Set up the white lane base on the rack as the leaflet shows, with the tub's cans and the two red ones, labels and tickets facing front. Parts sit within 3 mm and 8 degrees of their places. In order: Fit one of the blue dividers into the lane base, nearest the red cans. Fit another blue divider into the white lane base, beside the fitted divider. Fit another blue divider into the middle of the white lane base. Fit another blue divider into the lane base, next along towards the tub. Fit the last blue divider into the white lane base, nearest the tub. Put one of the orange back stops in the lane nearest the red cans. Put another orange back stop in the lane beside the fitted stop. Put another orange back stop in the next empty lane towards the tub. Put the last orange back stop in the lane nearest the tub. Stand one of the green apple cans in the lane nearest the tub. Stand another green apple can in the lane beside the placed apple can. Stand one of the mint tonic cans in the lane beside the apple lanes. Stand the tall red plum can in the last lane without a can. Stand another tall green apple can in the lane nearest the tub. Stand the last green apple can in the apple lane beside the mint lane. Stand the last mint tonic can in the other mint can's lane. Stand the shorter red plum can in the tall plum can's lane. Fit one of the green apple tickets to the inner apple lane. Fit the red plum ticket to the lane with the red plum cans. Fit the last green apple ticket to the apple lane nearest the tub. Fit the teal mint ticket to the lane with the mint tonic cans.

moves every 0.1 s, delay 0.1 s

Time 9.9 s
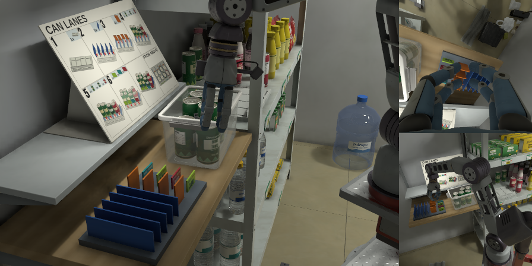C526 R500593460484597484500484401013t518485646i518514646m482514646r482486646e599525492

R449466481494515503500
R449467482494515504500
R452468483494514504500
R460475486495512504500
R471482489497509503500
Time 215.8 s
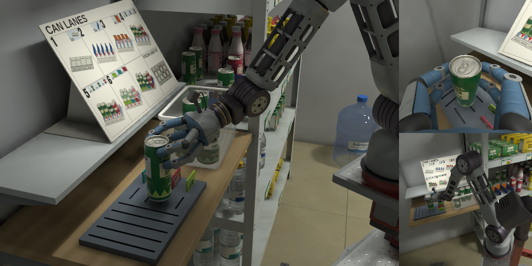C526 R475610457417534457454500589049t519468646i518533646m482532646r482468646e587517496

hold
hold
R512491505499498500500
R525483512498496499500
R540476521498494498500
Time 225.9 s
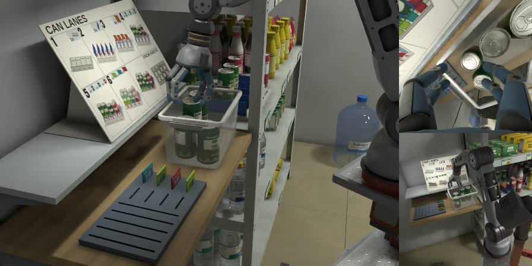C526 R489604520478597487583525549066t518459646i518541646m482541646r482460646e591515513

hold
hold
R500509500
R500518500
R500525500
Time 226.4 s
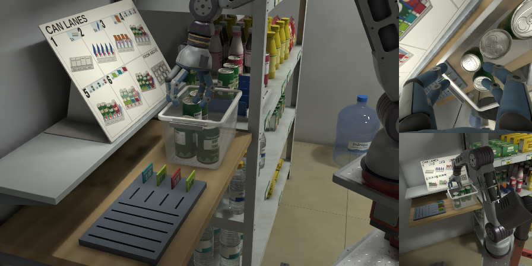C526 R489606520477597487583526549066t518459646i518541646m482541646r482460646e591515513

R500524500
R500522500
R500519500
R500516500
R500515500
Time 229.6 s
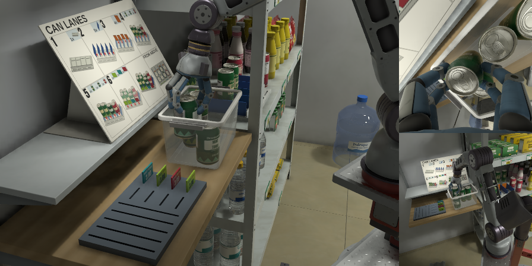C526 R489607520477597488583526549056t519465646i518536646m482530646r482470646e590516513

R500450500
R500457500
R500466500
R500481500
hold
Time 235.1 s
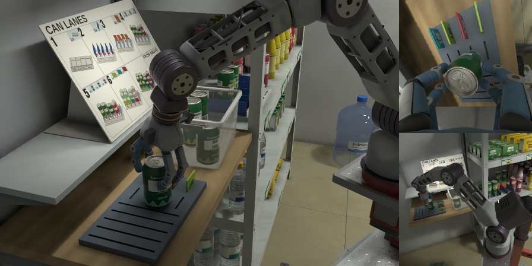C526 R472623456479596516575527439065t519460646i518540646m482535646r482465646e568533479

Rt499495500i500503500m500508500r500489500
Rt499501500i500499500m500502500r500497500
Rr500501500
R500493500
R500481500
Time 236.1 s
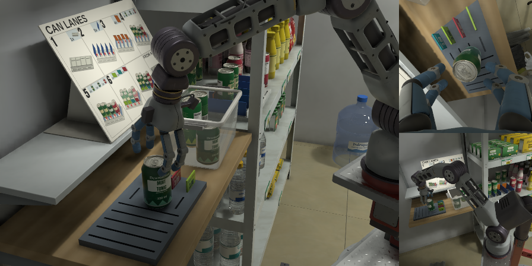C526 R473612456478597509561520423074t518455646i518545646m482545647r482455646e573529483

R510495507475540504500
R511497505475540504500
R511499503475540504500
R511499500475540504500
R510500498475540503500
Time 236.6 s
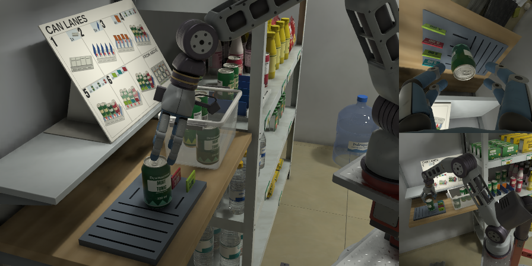C526 R478609458467593485497483402075t518455646i518545646m482545647r482454646e584519492

R508501497475539503500
R507501498475539504500
R505502499474538505500
R504503501474537507500
R503505502474536508500
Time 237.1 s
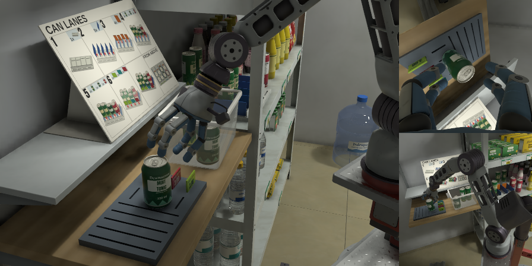C526 R482609457446580475443443441075t518455646i518545646m482545647r482454646e595514495

R502507501473535510500
R501508502471534510500
R502510501470533510500
R503510500468531510500
R505510500467531510500
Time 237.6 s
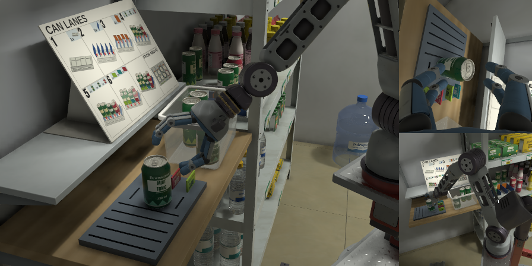C526 R482612457419556483442422521075t518455646i518545646m482545647r482454646e597514491

R505509499466531509500
R505509497465531508500
R506510494466531508500
R506511491467531508500
R505512489467532508500
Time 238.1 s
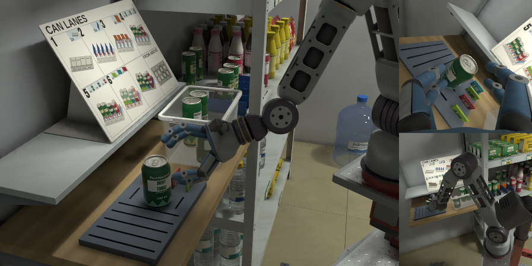C526 R484616457408538500477444580075t518455646i518545646m482545647r482454646e592517483

R501512490467532508500
R497512491470529507500
R493510494476523506500
R493507497484515504500
R496503499493507502500
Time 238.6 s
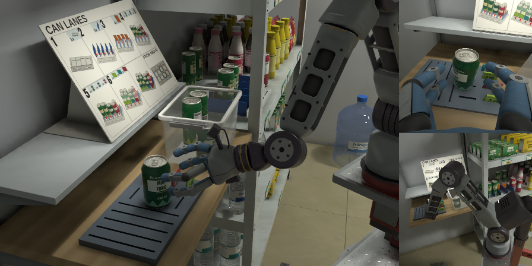C526 R484622453410533528527494596075t518455646i518545646m482545647r482454646e585525469

hold
hold
R500500500500500500500
R499501500
R493502502500501500500
R487503504500502500500
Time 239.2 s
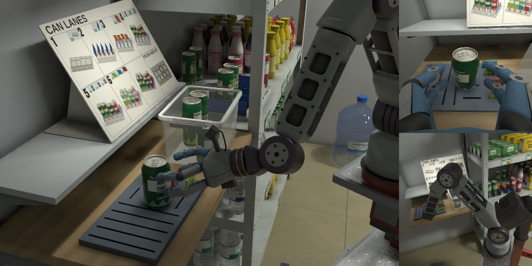C526 R483622453411534531533501594075t518455646i518545646m482545647r482454646e584527468

R484504505500503500500
R485503505
R486503505
R488502505
R492502503
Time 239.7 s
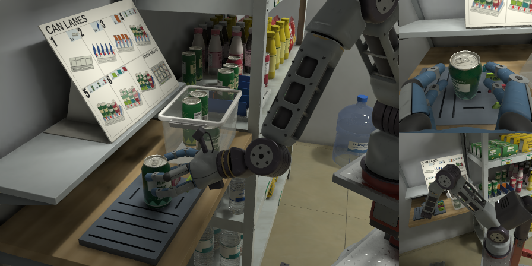C526 R476624456412534534536501593075t518455646i518545646m482545647r482454646e579529468

hold
hold
Rt500502500i500498500m500498500r500502500
R500500500t500505500i500495500m500495500r500506500
hold
Rt500505500i500495500m500495500r500505500
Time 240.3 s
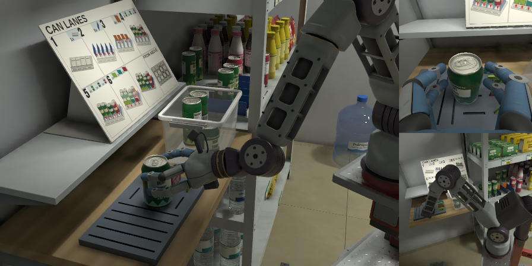C526 R474624456412534534536501593068t518458646i518542646m482542647r482458646e578530468

Rt500505500i500495500m500495500r500505500
Rt500505500i500495500m500495500r500505500
Rt501500500i500495500m500495500r500505500
Rt500504500i500493500m500493500r500506500
Rt500514497i500480496m500480496r500520496
Rt500524494i500467491m500467491r500533491
R500499500t500526493i500464489m500464489r500536489
R501493500
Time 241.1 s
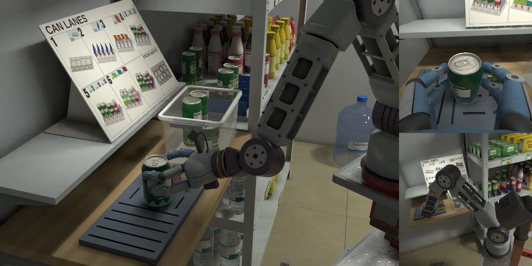C526 R474624456412534534536501593058t518463646i518537646m482537646r482463646e578530468

R502487499
R502484499
R502486499
R502490500
hold
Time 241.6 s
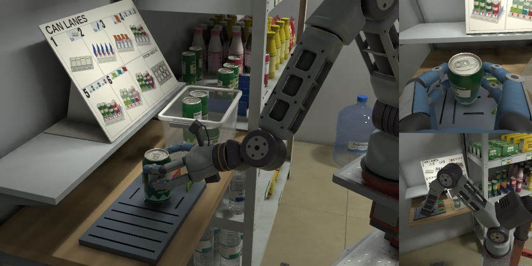C526 R475619456412534534536501593058t518463646i518537646m482537646r482464646e582527470

hold
hold
R505488510500495501500
R511476521499490502500
R519461534498485503500
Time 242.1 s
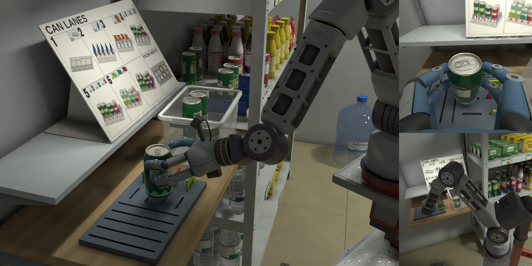C526 R476616458411533530532501595058t518463646i518537646m482537646r482464646e583526471

R522457539498481503500
R527452544498480503500
R528455544498480502500
R528461542499483502500
R527469540500485502500
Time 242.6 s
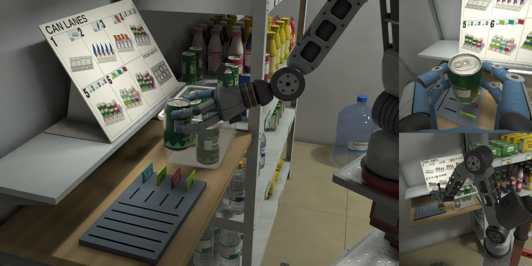C526 R488594477404529499500505600057t518463646i518537646m482537646r482464646e607510496

R526476538501487502500
R527481539501489501500
R527486538502490500500
R529489539502491499500
R531492541503491498500
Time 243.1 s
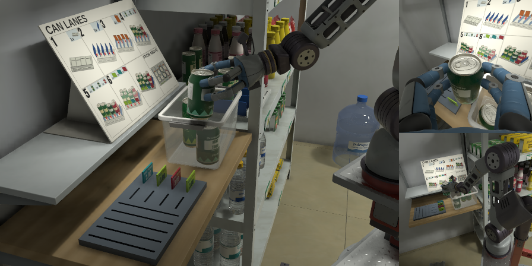C526 R504584498406528478478503598057t518463646i518537646m482537646r482464646e634506506

R534494543503491497500
R539496546503491496500
R545498547502491495500
R549500546502492495500
R551502544502493495500
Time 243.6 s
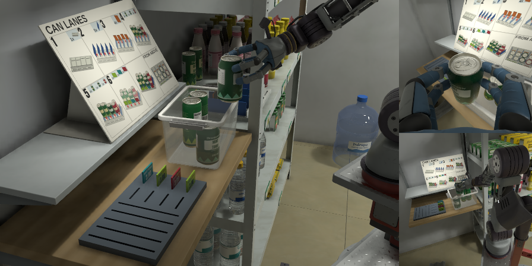C526 R525583520413536466464501593057t518463646i518537646m482537646r482464646e645506499

R552504542502495496500
R552506542501496497500
R550510542501497497500
R547514545
R541517549
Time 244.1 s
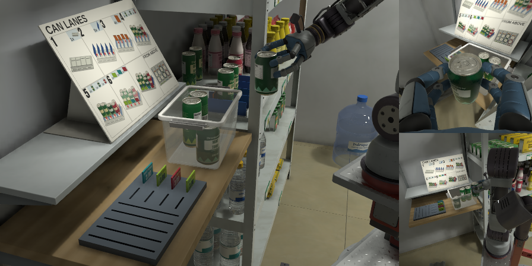C526 R550587538417541462459502591057t518463646i518537646m482537646r482464646e641506496

R534518554
R525520558
R517521561500500501500
R511523564
R508523564
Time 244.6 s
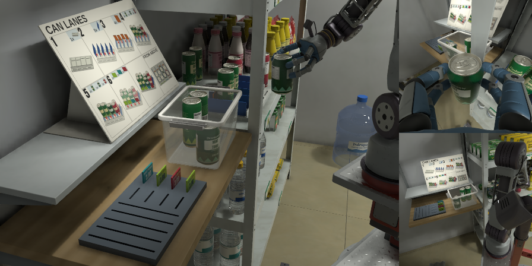C526 R564597566417541462459502591057t518463646i518537646m482537646r482464646e631507519

R505523565500501501500
R502523565500501502500
R498524565
R494523564501500502500
R489523562501501503500
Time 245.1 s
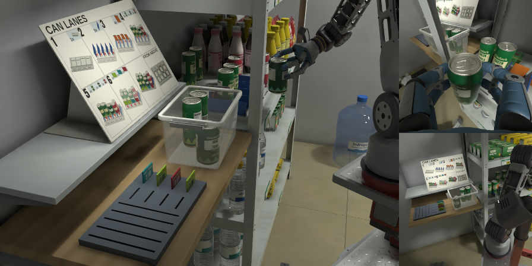C526 R567608598417540462459502591057t518463646i518537646m482537646r482464646e628517552

R484522558500501503500
R481517546500501503500
R482511532
R489505516
R495502506
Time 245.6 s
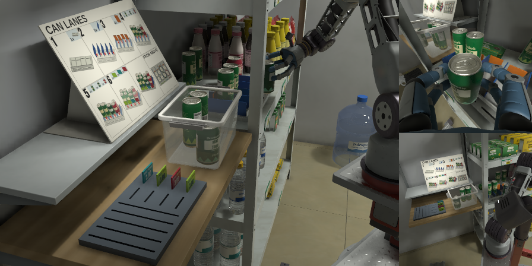C526 R560617622415537462459501591057t518463646i518537646m482537646r482464646e624532575

hold
R499499500500500501500
hold
hold
R494500502
R485500504
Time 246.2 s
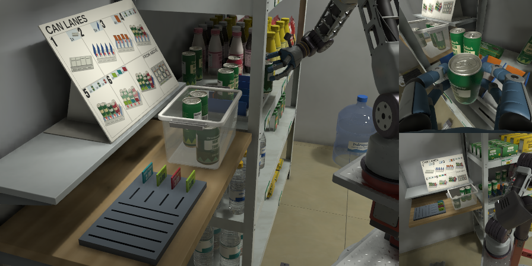C526 R560617622415536462459500591057t518463646i518537646m482537646r482464646e624532576

R478501506
R476501508
R475501509
R475500509
R476501508
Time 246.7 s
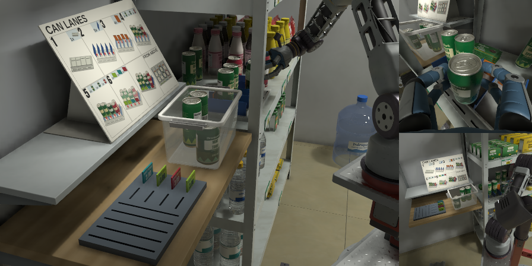C526 R549618626415536462459500591057t518463646i518537646m482537646r482464646e617536578

R477502508
R479504507
R482506507
R483508506
R484509506
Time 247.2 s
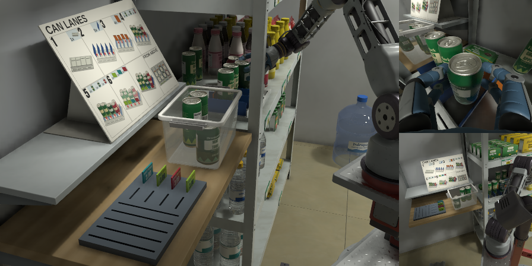C526 R539619629415536462459500591057t518463646i518537646m482537646r482464646e613540581

R485509505
R487507505
R490506503
R494506503
R497505501
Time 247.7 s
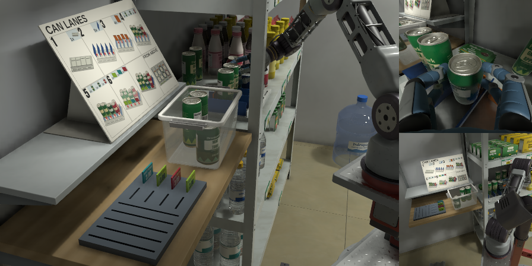C526 R531624632415536462459500591057t518463646i518537646m482537646r482464646e608545584

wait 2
R500501500t500517497i501474494m501474494r501525494
Rt500505499i500492499m500492499r500508499
Rt500499500i500500501m500501500r500500501
Ri500501500r500499500
hold
Rt500499500i500500499m500501500r500500499
Rt500497500i500503500m500503500r500497500
Rt500496500i500504500m500504500r500496500
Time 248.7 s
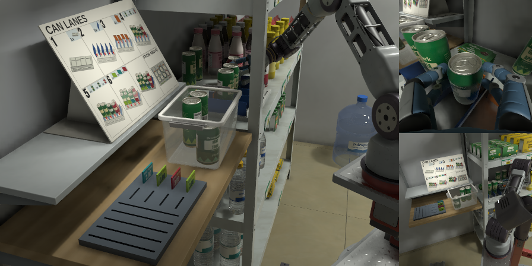C526 R531625632415536462460500591064t518460646i518540646m482540646r482461646e608546585

hold
Ri500501500r500498500
R502500501
R509498504
R517495508
R527490512500502500500
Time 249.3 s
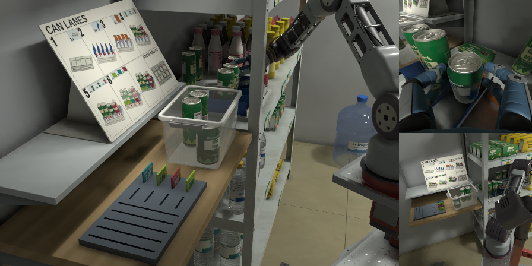C526 R532625632415536462459500591069t518457646i518542646m482543646r482458646e608546585

R533487514500506501500t500501500i500499500m500499500r500501500
R540486513500517501500t500505500i500493500m500493500r500507500
R542488511500528501500t500501500i500499500m500499500r500501500
R544489511501534501500
R543491514501535501500
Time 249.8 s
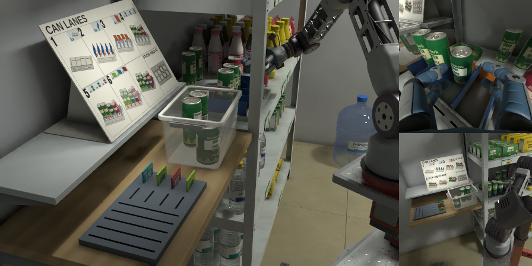C526 R551619640407534487486500599063t518460646i518539646m482539646r482461646e623533577

R541492516501535501500
R538494519500534500500
R530498529500534500500
R520502538499533500500
R505506537499527499500
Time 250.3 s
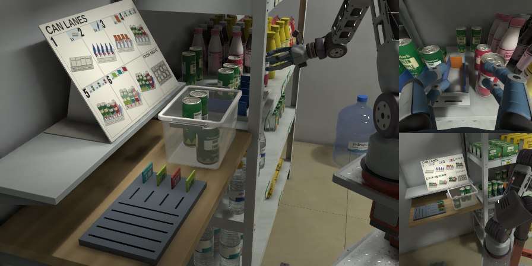C526 R569616650413533537539499592067t518458646i518541646m482541646r482459646e629524565

R496507528499519499500
R493505516
R496502506500503500500
hold
hold
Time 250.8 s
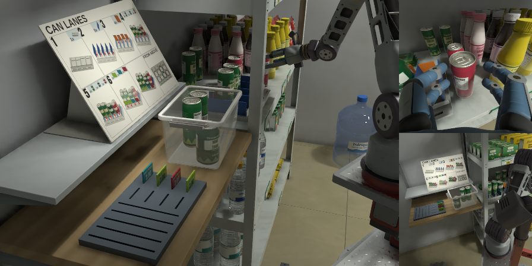C526 R570618662427534559563500578067t518458646i518541646m482541646r482459646e625525566

hold
R498500502500494500500
R496501504500489500500
R494503507500487500500
R490503506500489500500
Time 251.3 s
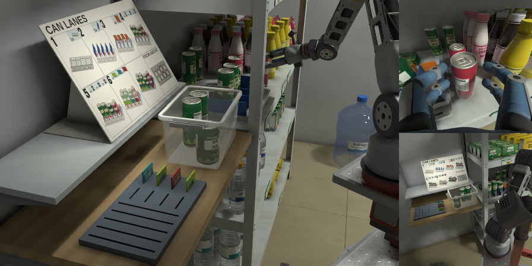C526 R569618663423534554557500582067t518458646i518541646m482541646r482459646e625526568

R489504507
R488503507
R492502505
R496500502
hold
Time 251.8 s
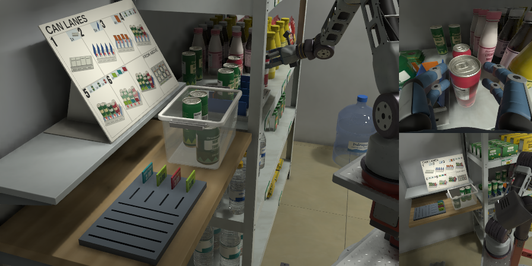C526 R564620666418534546549500587067t518458646i518541646m482541646r482459646e624530573

Rt500502500i500498500m500498500r500502500
Rt500505500i500495500m500495500r500505500
hold
Rt500505500i500495500m500495500r500505500
Rt500505500i500495500m500495500r500505500
Ri500495500m500495500r500505500
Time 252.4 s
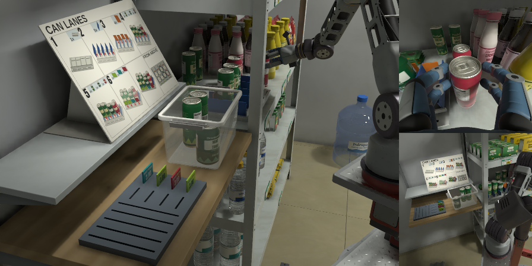C526 R563620666418534546549500587057t518463646i518537646m482537646r482463646e624530573

Rt500504500i500495500m500495500r500505500
Ri500495499m500494499r500505499
Rt500513498i500481496m500481496r500519496
Rt500522494i500469490m500468490r500531490
Rt500525492i500465488m500465488r500535488
R501498498500504500500
R501497497500508500500
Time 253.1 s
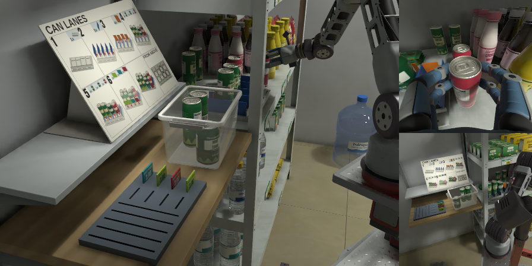C526 R564620666419534548551500586048t518468646i518532646m482533646r482468646e624530572

R501496495500513500500m500465488
R501497495500517500500
R501497493500519500500
R501499493500519500500
R502498493500519500500
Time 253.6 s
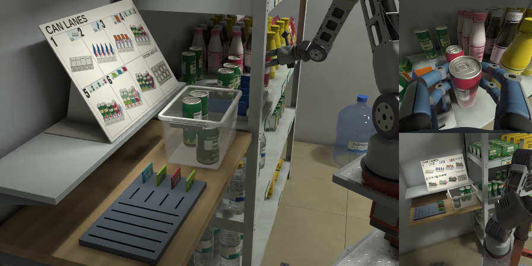C526 R564618664433534566570500571048t518468646i518532646m482533646r482468646e621525566

R502499493500519500500
R501499494500520500500
R500499494501520500500
R500499494501519500500
R500499495500519500500
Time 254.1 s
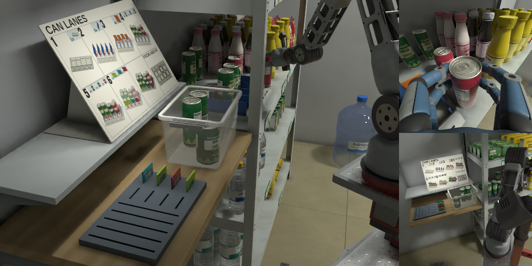C526 R566618661461533586591500542048t518468646i518532646m482533646r482468646e612521557

R500499497500520500500
R499499498500520500500
R498500498500519500500
R497499499500519500500
R497499500500520500500
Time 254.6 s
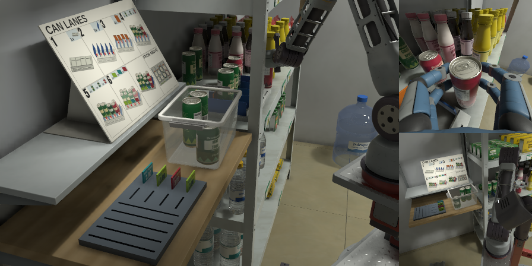C526 R566618660488534593599500513048t518468646i518532646m482533646r482468646e605522554

R497499500500519500500
R498502499501514500500
R499504500501509500500
R500504500
R500501500500502500500
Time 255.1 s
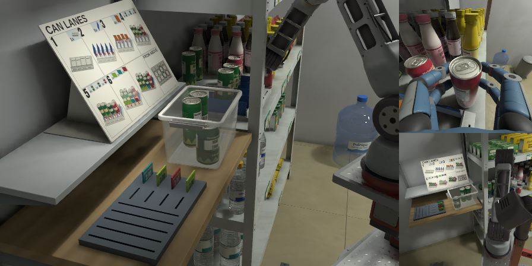C526 R566619660511533594599500489048t518468646i518532646m482533646r482468646e596526555

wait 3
R500501500t500512497i500482496m500482496r500518496
Rt500501500i500499500m500499500r500501500
Rt500499500i500501500m500501500r500499500
hold
Rt500499500m500500499r500499500
Ri500501500m500501500
